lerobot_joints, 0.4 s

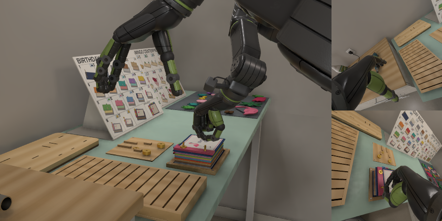R joints 113 18 -116 125 -107 91 -39, 398 -84 50, 0 0 -100, 82 -57 0, 0, tips 18 39 106, 19 51 107, 6 44 68, -10 41 60, -21 41 55. L joints 113 60 -83 116 82 -88 56, 457 240 240, 0 0 -100, -100 0 0, 96, tips 15 12 123, 21 -106 124, 4 -106 125, -13 -107 122, -28 -104 102. Torso joints 334. Base. Camera 261 763 331, 27 -93 -23, -96 -29 2
{"right_j1.pos": 112.7, "right_j2.pos": 18.1, "right_j3.pos": -116.1, "right_j4.pos": 124.9, "right_j5.pos": -107.1, "right_j6.pos": 90.6, "right_j7.pos": -39.1, "right_grip.pos": 0, "right_thumb_x.pos": 17.7, "right_thumb_y.pos": 38.8, "right_thumb_z.pos": 105.5, "right_index_x.pos": 19.3, "right_index_y.pos": 51.2, "right_index_z.pos": 107.2, "right_middle_x.pos": 6.0, "right_middle_y.pos": 43.9, "right_middle_z.pos": 67.7, "right_ring_x.pos": -9.7, "right_ring_y.pos": 41.3, "right_ring_z.pos": 60.2, "right_little_x.pos": -21.1, "right_little_y.pos": 40.5, "right_little_z.pos": 54.6, "left_j1.pos": 113.3, "left_j2.pos": 60.3, "left_j3.pos": -83.4, "left_j4.pos": 116.4, "left_j5.pos": 81.7, "left_j6.pos": -88.3, "left_j7.pos": 55.8, "left_grip.pos": 100, "left_thumb_x.pos": 15.1, "left_thumb_y.pos": 12.0, "left_thumb_z.pos": 123.1, "left_index_x.pos": 21.1, "left_index_y.pos": -105.6, "left_index_z.pos": 124.2, "left_middle_x.pos": 4.0, "left_middle_y.pos": -106.2, "left_middle_z.pos": 125.3, "left_ring_x.pos": -12.5, "left_ring_y.pos": -106.9, "left_ring_z.pos": 121.5, "left_little_x.pos": -28.1, "left_little_y.pos": -104.4, "left_little_z.pos": 102.2, "t1.pos": 333.7, "forward.pos": 0.0, "left.pos": 0.0, "turn_left.pos": 0.0}

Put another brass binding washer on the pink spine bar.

{"right_j1.pos": 112.3, "right_j2.pos": 15.1, "right_j3.pos": -115.8, "right_j4.pos": 119.6, "right_j5.pos": -100.1, "right_j6.pos": 94.1, "right_j7.pos": -31.3, "right_grip.pos": 3, "right_thumb_x.pos": 17.7, "right_thumb_y.pos": 31.8, "right_thumb_z.pos": 106.5, "right_index_x.pos": 18.2, "right_index_y.pos": 62.2, "right_index_z.pos": 108.2, "right_middle_x.pos": 6.0, "right_middle_y.pos": 43.9, "right_middle_z.pos": 69.7, "right_ring_x.pos": -9.7, "right_ring_y.pos": 39.3, "right_ring_z.pos": 63.2, "right_little_x.pos": -20.2, "right_little_y.pos": 39.5, "right_little_z.pos": 57.6, "left_j1.pos": 113.3, "left_j2.pos": 60.3, "left_j3.pos": -83.4, "left_j4.pos": 116.3, "left_j5.pos": 81.6, "left_j6.pos": -88.3, "left_j7.pos": 55.8, "left_grip.pos": 100, "left_thumb_x.pos": 15.1, "left_thumb_y.pos": 12.0, "left_thumb_z.pos": 123.1, "left_index_x.pos": 21.1, "left_index_y.pos": -105.6, "left_index_z.pos": 124.2, "left_middle_x.pos": 4.0, "left_middle_y.pos": -106.2, "left_middle_z.pos": 125.3, "left_ring_x.pos": -12.5, "left_ring_y.pos": -106.9, "left_ring_z.pos": 121.5, "left_little_x.pos": -28.1, "left_little_y.pos": -104.4, "left_little_z.pos": 102.2, "t1.pos": 333.9, "forward.pos": -0.1, "left.pos": 0.3, "turn_left.pos": 0.0}
